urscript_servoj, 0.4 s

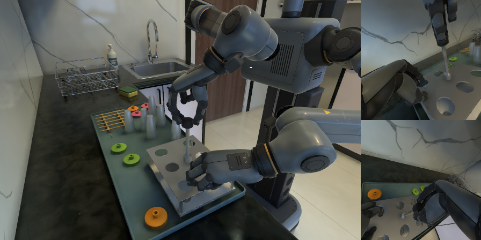R joints 107 12 -86 70 81 -105 128, 592 109 194, -1 0 -100, 61 -79 0, 24, tips 17 26 124, 25 66 125, 6 67 125, -14 42 56. L joints 24 68 -29 110 83 -33 12, 614 198 82, 12 -49 -86, -88 36 -33, 23, tips 17 -27 124, 25 -66 125, 6 -67 124, -13 -40 67. Torso joints 627. Base. Camera 851 462 428, -49 -73 -48, -82 57 -2
servoj([1.8696, 0.2011, -1.5001, 1.2212, 1.4109, -1.8305, 2.2330]) # right
rq_move(192) # right
set_thumb([0.017, 0.026, 0.124]) # right
set_index([0.025, 0.066, 0.125]) # right
set_middle([0.006, 0.067, 0.125]) # right
set_ring([-0.014, 0.042, 0.056]) # right
servoj([0.4167, 1.1808, -0.5011, 1.9260, 1.4498, -0.5754, 0.2084]) # left
rq_move(194) # left
set_thumb([0.017, -0.027, 0.124]) # left
set_index([0.025, -0.066, 0.125]) # left
set_middle([0.006, -0.067, 0.124]) # left
set_ring([-0.013, -0.040, 0.067]) # left
set_torso([0.627])
set_base([0.000, 0.000, 0.0000])

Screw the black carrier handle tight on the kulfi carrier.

servoj([1.8495, 0.4175, -1.5247, 1.5371, 1.2762, -1.5539, 1.8999]) # right
rq_move(165) # right
set_thumb([0.017, 0.021, 0.124]) # right
set_index([0.025, 0.072, 0.125]) # right
set_middle([0.006, 0.072, 0.125]) # right
set_ring([-0.014, 0.041, 0.060]) # right
servoj([0.4150, 1.1737, -0.5076, 1.9182, 1.4482, -0.5727, 0.2005]) # left
rq_move(180) # left
set_thumb([0.014, -0.022, 0.124]) # left
set_ring([-0.013, -0.041, 0.067]) # left
set_base([0.000, 0.000, 0.0003])
